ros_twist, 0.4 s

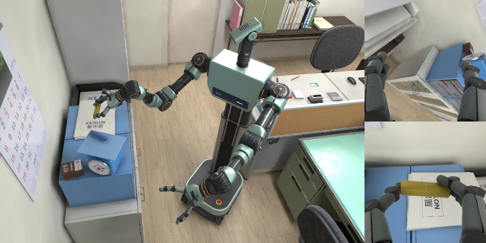R 665 -500 407, 49 -66 -57, -75 -65 10, 68, tips 0 -48 145, 12 28 145, -12 47 147. L 835 97 326, 60 -61 -53, -21 -75 63, 126, tips 0 75 145, 12 -74 147, -12 -74 147. Camera 1301 399 1390, -60 -36 -71, -56 83 6

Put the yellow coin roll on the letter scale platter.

right_twist: {linear: {x: 0.111, y: 0.108, z: 0.090}, angular: {x: 0.00, y: 0.00, z: 0.71}}
right_gripper: {position: 0.053}
right_thumb: {thumb_x: 0.000, thumb_y: 0.000, thumb_z: 0.000}
right_index: {index_x: 0.000, index_y: 0.000, index_z: 0.000}
right_middle: {middle_x: 0.000, middle_y: 0.000, middle_z: 0.000}
left_twist: {linear: {x: 0.000, y: 0.000, z: 0.000}, angular: {x: 0.00, y: 0.00, z: 0.00}}
left_gripper: {position: 0.126}
left_thumb: {thumb_x: 0.000, thumb_y: 0.000, thumb_z: 0.000}
left_index: {index_x: 0.000, index_y: 0.000, index_z: 0.000}
left_middle: {middle_x: 0.000, middle_y: 0.000, middle_z: 0.000}
